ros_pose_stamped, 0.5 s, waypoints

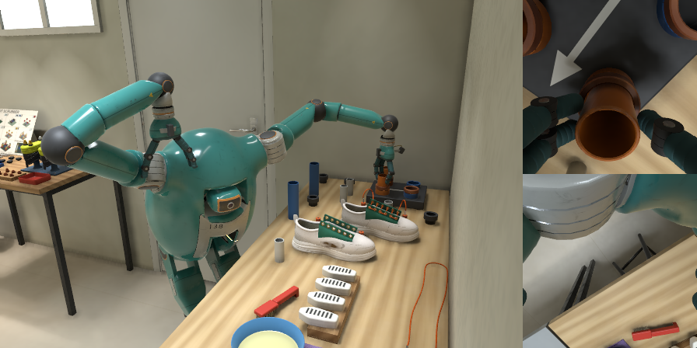R 181 -200 344, 0 0 -100, 0 100 0, 126, tips 0 -75 146, 12 74 147, -12 74 147. L 214 722 107, -2 -1 -100, 93 -38 -2, 42, tips 0 30 145, 12 -28 146, -12 -30 146. Base. Camera 1277 -635 710, -78 54 -32, 58 82 -3
right_pose: {position: {x: 0.1805, y: -0.2003, z: 0.3439}, orientation: {x: 0.001, y: 1.000, z: 0.000, w: 0.001}}
right_gripper: {position: 0.1261}
right_thumb: {thumb_x: 0.0000, thumb_y: -0.0749, thumb_z: 0.1456}
right_index: {index_x: 0.0115, index_y: 0.0736, index_z: 0.1467}
right_middle: {middle_x: -0.0115, middle_y: 0.0736, middle_z: 0.1467}
left_pose: {position: {x: 0.2137, y: 0.7217, z: 0.1075}, orientation: {x: -0.829, y: -0.559, z: 0.012, w: 0.003}}
left_gripper: {position: 0.0416}
left_thumb: {thumb_x: 0.0000, thumb_y: 0.0298, thumb_z: 0.1453}
left_index: {index_x: 0.0115, index_y: -0.0281, index_z: 0.1464}
left_middle: {middle_x: -0.0115, middle_y: -0.0298, middle_z: 0.1465}
base: {forward: 0.0000, left: 0.0000, turn_left: 0.000}

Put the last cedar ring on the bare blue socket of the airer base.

right_pose: {position: {x: 0.1805, y: -0.2004, z: 0.3440}, orientation: {x: 0.001, y: 1.000, z: 0.000, w: 0.002}}
left_pose: {position: {x: 0.2166, y: 0.7064, z: 0.1690}, orientation: {x: -0.829, y: -0.559, z: 0.012, w: 0.003}}
left_gripper: {position: 0.0575}
left_thumb: {thumb_x: 0.0000, thumb_y: 0.0378, thumb_z: 0.1453}
left_index: {index_x: 0.0115, index_y: -0.0371, index_z: 0.1464}
left_middle: {middle_x: -0.0115, middle_y: -0.0367, middle_z: 0.1465}
base: {forward: -0.0001, left: 0.0001, turn_left: 0.000}
